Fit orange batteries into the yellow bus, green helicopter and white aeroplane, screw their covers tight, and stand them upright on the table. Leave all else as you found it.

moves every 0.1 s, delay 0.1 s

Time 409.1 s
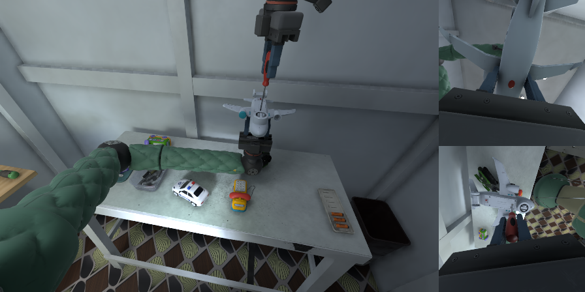C540 R533538366499600503540503409022e644488304 L533569372500400500401500516051e409605361 E509539

R497498500501448498500e499514512
R497498499501444499500e500519514
R498499499500443498500
R498499500500441498500e500527518
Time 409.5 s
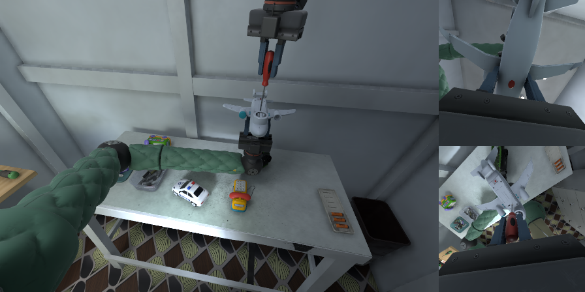C540 R533538366500600503594501467022e645495309 L533569372500400500401500516051e409605361 E509539

R498499500500442498500e499524516
R498498498500444499500e499523514
R498498497500457499500
R498498498500478499500
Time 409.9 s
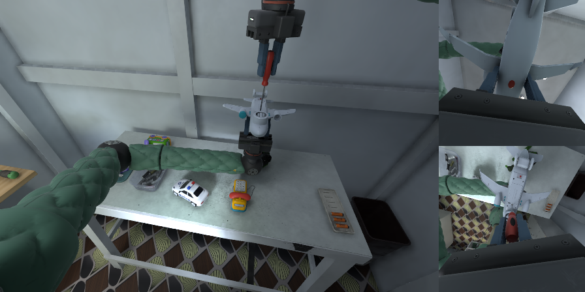C540 R532537366500600503590499543022e645503313 L533569372500400500401500516051e409605361 E509539

R498499499500491500500
R499499499
hold
hold
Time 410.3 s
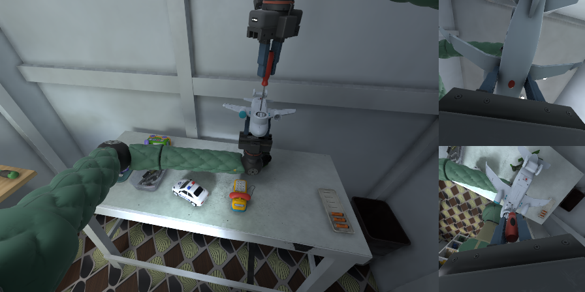C540 R532538366499600502587499550022e645504314 L533569372500400500401500516051e409605361 E509539

R499503499501503500500
R499507499501510500500
R499505499500528500500e498495499
R500502499500546501500e498487495
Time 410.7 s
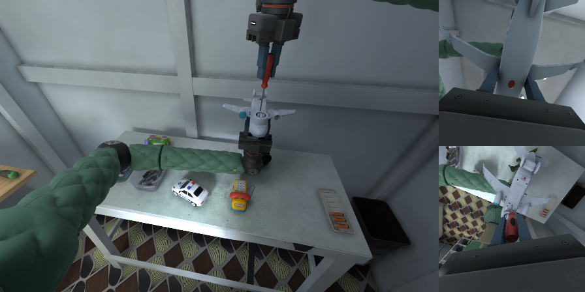C540 R532539366500600503595499531022e645502313 L533570372500400500401500516051e409605361 E509539

R500501498500554501500e498485493
R501501498500557502500e498485492
R501501498500558502500
R501501498500559502500e496483492
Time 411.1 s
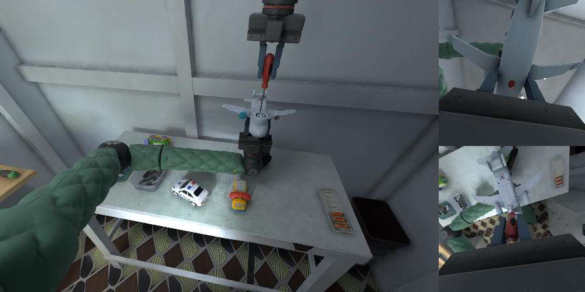C540 R533539366499600503587502451022e645494308 L533569372500400500401500516051e409605361 E509539

R500502497500558501500
R500501497500559501500e493480492
R499501497500560502500e492479491
R499501497500559502500
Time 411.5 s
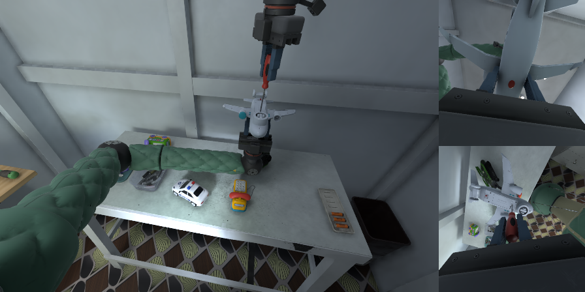C540 R533539366500600503518503402022e643484302 L533570372500400500401500516051e409605361 E509539

R499502497500558501500e490480492
R499501497500559502500e488477490
R498501497500560502500e486476490
R497501497500559501500
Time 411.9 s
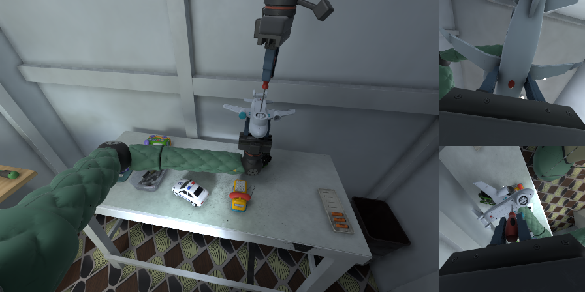C540 R533540365499600503437502422022e639473295 L533570372500400500401500516051e409605361 E509539

R497501497500560501500e482476491
R497502498500559502500e481475489
R497501498500560502500e478474488
R498501499500559502500e476475489
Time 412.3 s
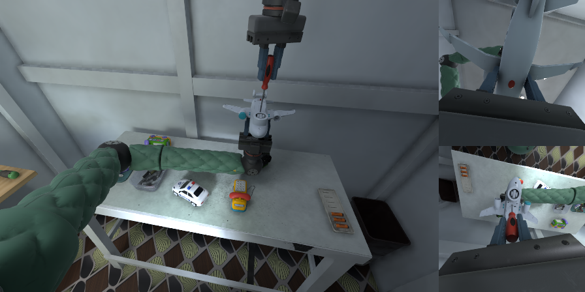C540 R532540365500600503400500500022e632461288 L533570372500400500401500517051e409605361 E509539

R498501499500559502500e473475489
R498501499500560502500e470474489
R498501500500559501500e466474489
R498501500500558501500e464475489
